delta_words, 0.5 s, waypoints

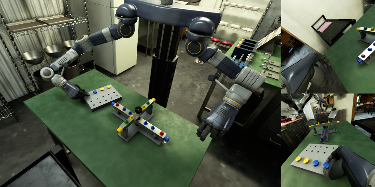R -298 633 731, 58 70 43, 60 0 -80, 8, tips 15 30 124, 15 61 126, 6 44 64, -10 41 57, -22 41 52. L 276 469 349, -1 100 0, 75 1 66, 37, tips 15 -21 125, 23 -72 125, 6 -73 125, -10 -40 66, -21 -39 60. Base. Camera 1527, 4 64 77, 100 -6 0

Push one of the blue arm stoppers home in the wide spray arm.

R right 7 up 36 near 1 tipnear 3 ccw 6 tipleft 3 close 8t502515495i503483494m500501499r499503499l500501499 L right 0t500501500i500500500m500500500r500500500l500500500 B500500500
